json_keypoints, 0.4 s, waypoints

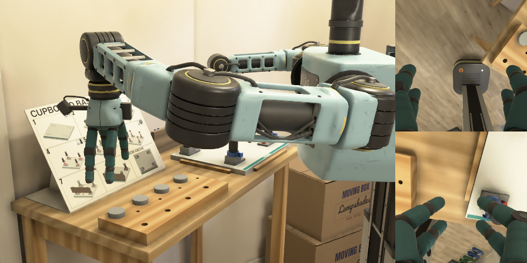R 308 -470 105, -2 1 -100, -30 -95 0, 40, tips 18 -28 131, 19 28 131, -19 29 131, -19 -28 131. L 513 123 208, 0 0 -100, 0 -100 0, 112, tips 19 66 131, 19 -66 131, -19 -66 131, -19 66 131. Base. Camera 287 961 512, 6 -96 -27, -100 -6 0
{"right": {"points": [310.3, -471.3, 225.3, 317.4, -441.5, 105.4, 299.4, -499.2, 105.2], "thumb": [18.4, -28.2, 130.6], "index": [18.6, 28.4, 130.6], "middle": [-18.6, 28.6, 130.6], "ring": [-18.6, -28.4, 131.3]}, "left": {"points": [513.6, 122.4, 327.5, 513.4, 56.8, 207.4, 513.4, 188.5, 207.6], "thumb": [18.6, 66.1, 131.0], "index": [18.6, -66.1, 131.0], "middle": [-18.6, -66.1, 131.0], "ring": [-18.6, 66.1, 131.0]}, "base": [0.0, 0.0, 0.000]}

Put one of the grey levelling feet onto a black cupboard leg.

{"right": {"points": [393.1, -338.9, 223.3, 399.7, -308.5, 103.6, 384.4, -366.7, 103.1], "thumb": [18.3, -28.1, 130.6], "index": [18.6, 28.9, 130.5], "middle": [-18.6, 28.4, 130.6], "ring": [-18.6, -28.3, 131.3]}, "left": {"points": [513.5, 121.9, 327.6, 513.3, 56.4, 207.4, 513.3, 188.1, 207.7]}, "base": [-0.1, -0.3, 0.000]}
